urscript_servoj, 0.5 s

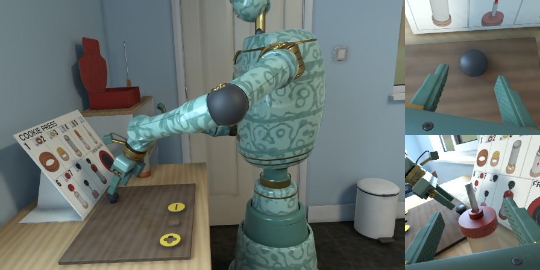R joints 12 9 -13 105 -115 52 -74, 510 -45 164, 56 83 -3, 83 -56 -1, 74. L joints 76 50 -92 94 -136 53 19, 579 240 70, 49 -20 -85, -38 -92 0, 58. Torso joints 351. Base. Camera 373 1099 431, -7 -97 -25, -99 9 -5
servoj([0.2153, 0.1650, -0.2204, 1.8313, -2.0109, 0.9146, -1.2971]) # right
rq_move(84) # right
servoj([1.3268, 0.8740, -1.5982, 1.6447, -2.3721, 0.9313, 0.3262]) # left
rq_move(120) # left
set_torso([0.351])
set_base([0.000, 0.000, 0.0000])

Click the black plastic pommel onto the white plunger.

servoj([0.2935, 0.0974, -0.2721, 1.7297, -2.0448, 0.8746, -1.2858]) # right
rq_move(202) # right
servoj([1.2712, 0.7632, -1.5912, 1.4703, -2.3477, 0.8579, 0.2950]) # left
set_base([0.000, 0.000, 0.0001])
